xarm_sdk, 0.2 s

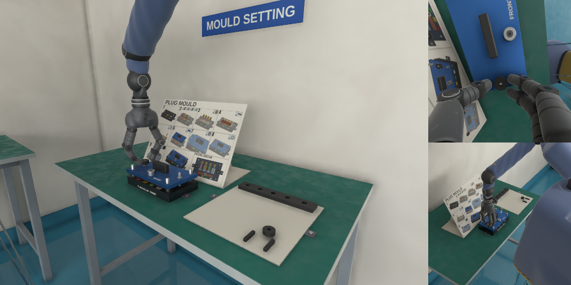R 606 -16 864, -1 0 -100, -100 -2 1, 30, tips 0 -27 177, 15 25 178, -15 25 178. Base. Camera 378 -854 1136, 51 82 -26, 85 -53 -1
arm.set_servo_cartesian([606.2, -16.5, 863.9, 179.6, -0.2, -89.0])
arm.set_gripper_position(168)
arm.move_thumb(0.0, -27.4, 176.8)
arm.move_index(15.2, 25.3, 177.9)
arm.move_middle(-15.2, 25.2, 177.9)
base.move(0.0, 0.0, 0.0)

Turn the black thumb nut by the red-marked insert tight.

arm.set_servo_cartesian([606.1, -16.5, 864.0, 179.9, -0.2, -64.7])
arm.set_gripper_position(169)
arm.move_thumb(0.0, -27.5, 176.7)
arm.move_index(15.2, 25.0, 177.9)
arm.move_middle(-15.2, 24.8, 177.8)
